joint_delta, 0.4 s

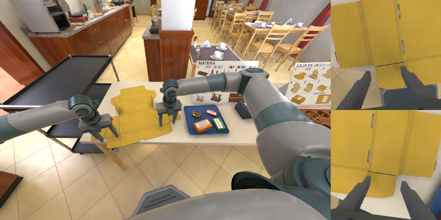R joints 80 38 -94 117 -101 81 -102, 518 -139 35, -1 5 -100, 2 -100 -5, 72. L joints 77 46 -90 120 78 -83 75, 510 202 33, 0 -5 -100, 3 -100 5, 72. Torso joints 642. Base. Head -15 48. Camera 132 -21 606, 64 -18 -74, -27 -96 0

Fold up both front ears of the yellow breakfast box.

R480485490486476487505500 L479484491488475513507500 B500500500 E501500
